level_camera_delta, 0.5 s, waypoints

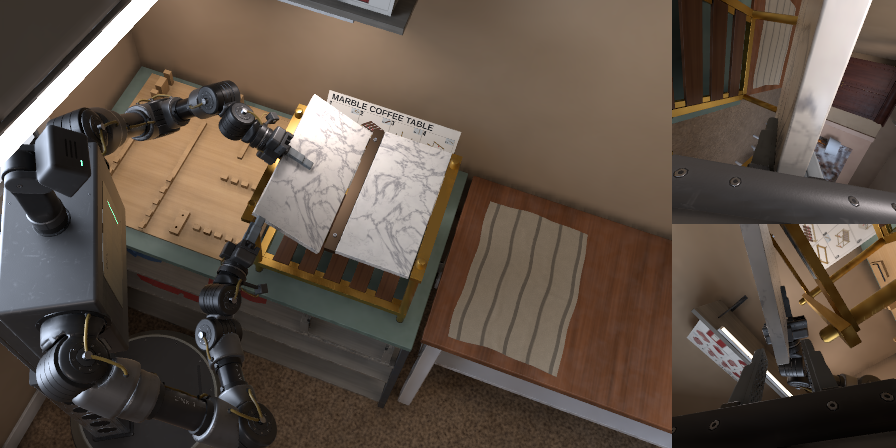R -115 1417 787, 34 0 94, -39 91 14, 40. L 0 1433 974, 84 44 -31, 41 -90 -15, 16. Base. Camera 1849, 5 87 49, 100 -5 0

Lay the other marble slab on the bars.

R506498522500500500500 L500490494498501494484 B500500500
